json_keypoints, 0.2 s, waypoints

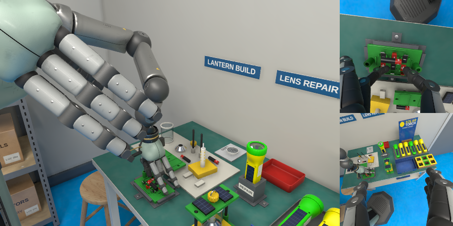R 457 -205 484, 53 43 -73, 60 -80 -3, 126, tips 0 -75 145, 23 74 147, 0 74 147, -23 74 147. L 403 208 47, 3 0 -100, -74 68 -2, 29, tips 0 24 145, 23 -98 133, 0 -23 147, -23 -99 133. Base. Camera 569 -464 587, -14 90 -41, 99 14 -2
{"right": {"points": [393.6, -256.4, 572.0, 412.9, -146.5, 486.7, 501.0, -262.9, 481.6], "thumb": [0.0, -75.3, 145.1], "index": [23.0, 73.6, 146.7], "middle": [0.0, 73.6, 146.7], "ring": [-23.0, 73.6, 146.7]}, "left": {"points": [399.3, 208.2, 167.1, 384.7, 224.5, 46.6, 421.0, 191.2, 47.7], "thumb": [0.0, 23.9, 145.2], "index": [23.0, -98.0, 133.2], "middle": [0.0, -23.1, 146.9], "ring": [-23.0, -98.6, 132.7]}, "base": [0.0, 0.0, 0.000]}

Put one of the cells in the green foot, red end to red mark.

{"right": {"points": [393.5, -256.5, 571.9, 412.8, -146.6, 486.6, 500.9, -263.0, 481.7]}, "left": {"points": [392.8, 197.0, 171.0, 377.9, 225.7, 50.6, 426.9, 178.9, 52.5], "thumb": [0.0, 34.9, 145.2], "index": [23.0, -102.8, 128.5], "middle": [0.0, -33.1, 146.9], "ring": [-23.0, -102.8, 128.7]}, "base": [0.1, -0.1, 0.000]}
